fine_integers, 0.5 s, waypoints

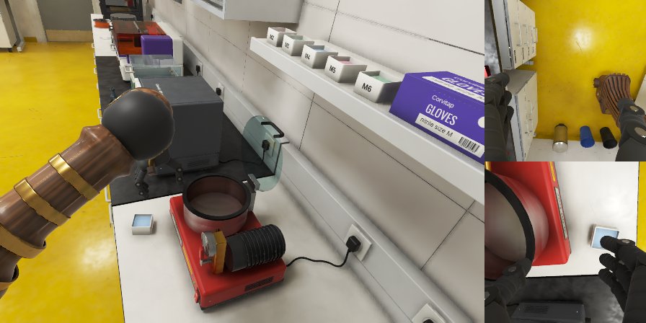R 486 -613 209, -6 -18 -98, 11 98 -18, 84, tips 0 -52 145, 23 50 147, 0 50 147, -23 50 147. L 509 688 479, 0 0 -100, 0 -100 0, 126, tips 0 76 145, 23 -74 147, 0 -74 147, -23 -74 147. Camera -199 -504 790, 72 -39 -57, -40 -91 11
48618,-61313,20928,-1841,-30755,2798,8417,0,-5180,14516,2303,5007,14660,0,5007,14660,-2303,5007,14660,50887,68767,47897,-31412,8,-10,12610,0,7575,14485,2303,-7409,14652,0,-7409,14652,-2303,-7409,14652

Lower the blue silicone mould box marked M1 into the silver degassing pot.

51373,-54727,11538,-4961,-31968,-262,8614,0,-5269,14498,2303,5095,14654,0,5095,14654,-2303,5095,14654,50848,68768,47929,-31413,-6,-7,12610,0,7575,14485,2303,-7410,14652,0,-7410,14652,-2303,-7410,14652
